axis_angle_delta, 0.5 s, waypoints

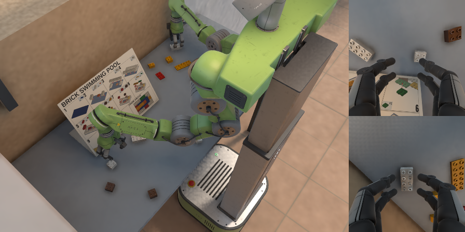R 612 -284 47, -1 0 -100, -82 57 1, 45, tips 18 -31 147, 18 31 146, -18 31 146, -18 -31 147. L 370 427 70, 0 0 -100, -9 100 0, 50, tips 19 33 146, 18 -33 146, -18 -33 146, -18 33 147. Base. Camera -234 744 1249, 36 -43 -82, -76 -64 0

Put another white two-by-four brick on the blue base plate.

right position: 0.0 0.0 -2.7; rotation: -0.37 -0.78 -0.51 0.2; thumb: 0.0 0.0 0.0; index: 0.0 0.0 0.0; middle: 0.0 0.0 0.0; ring: 0.0 0.0 0.0
left position: 0.0 0.0 0.0; gripper: 5.0; thumb: 0.0 0.0 0.0; index: 0.0 0.0 0.0; middle: 0.0 0.0 0.0; ring: 0.0 0.0 -0.1
base: 0.0 0.0 0.0
